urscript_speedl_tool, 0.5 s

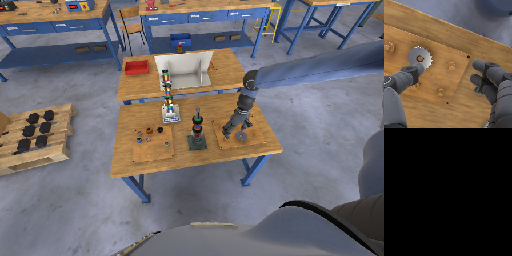R 254 794 577, -1 100 -1, -91 -1 -42, 89, tips 0 -57 176, 15 55 178, -15 55 178. Base. Head -11 52. Camera 929, 0 79 61, 100 0 0

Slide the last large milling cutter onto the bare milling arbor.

speedl(in_tool([-0.022, -0.149, 0.107, 0.02, -0.01, 0.03]), a=5)
rq_move(104)
set_thumb([0.000, 0.000, 0.000])
set_index([0.000, 0.000, 0.000])
set_middle([0.000, 0.000, 0.000])
set_base([0.000, 0.000, 0.000])
set_head([0.00, 0.00])
